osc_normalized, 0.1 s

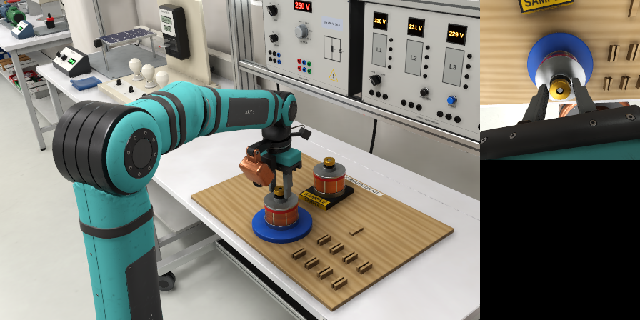R 541 342 121, 0 0 -100, 33 -94 0, 40. Camera 30 -612 796, 35 81 -47, 90 -44 -9

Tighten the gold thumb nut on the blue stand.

[0.000, 0.000, 0.000, 0.000, 0.000, 0.000, 0.28]
